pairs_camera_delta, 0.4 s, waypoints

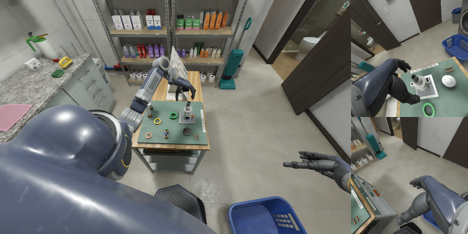R 429 151 416, -39 12 91, 90 -16 40, 96, tips 15 -12 123, 21 106 124, 4 106 125, -13 107 122, -28 104 102. L 58 -116 713, 6 70 71, -98 18 -9, 80, tips 15 1 124, 24 -94 126, 6 -94 125, -10 -40 66, -21 -39 60. Head 32 53. Camera 727, -1 -60 -80

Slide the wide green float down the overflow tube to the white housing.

R: position x=+0 y=+0 z=+0 | L: position x=-29 y=+6 z=+14 rotation rx=-4.0 ry=-14.4 rz=-20.2 grip=+1 thumb thumb_x=+0 thumb_y=+1 thumb_z=+0 index index_x=+0 index_y=+0 index_z=+0 middle middle_x=+0 middle_y=+0 middle_z=+0 little little_x=+1 little_y=+0 little_z=+0
